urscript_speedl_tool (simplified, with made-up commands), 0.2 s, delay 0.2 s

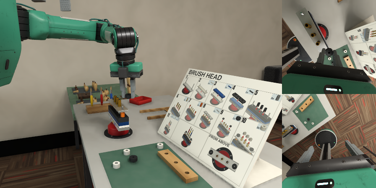R -162 -72 445, 0 100 0, -4 0 -100, 110. L -49 201 819, 5 99 11, 96 -1 -28, 26. Base. Camera 381, 0 24 97, 100 1 0

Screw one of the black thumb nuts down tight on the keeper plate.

right: speedl(in_tool([0.000, 0.000, 0.000, 0.00, 0.00, 0.00]), a=5)
right: rq_move(0)
left: speedl(in_tool([0.157, -0.122, -0.003, 0.10, 0.13, -0.67]), a=5)
left: rq_move(253)
set_base([0.000, 0.000, 0.00])
